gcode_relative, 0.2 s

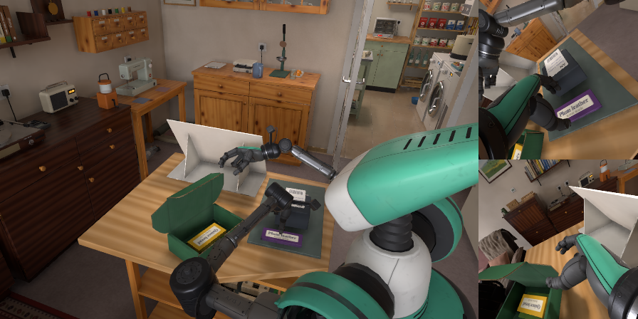R 656 -167 192, 6 90 -44, 100 -7 -1, 63, tips 15 8 125, 24 86 125, 6 86 125, -10 40 66, -22 39 59. L 405 -177 87, 4 -7 -100, -49 87 -8, 68, tips 15 -5 124, 24 -88 125, 6 -88 125, -10 -40 66, -21 -39 60. Base. Camera -40 539 791, 59 -64 -49, -72 -69 3

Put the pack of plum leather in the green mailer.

T1 G91 G1 X0.0 Y0.0 Z0.0 A0.0 B0.0 C0.0 S63.2
T2 G91 G1 X-1.6 Y-0.3 Z-7.2 A0.0 B0.0 C0.0 S67.7
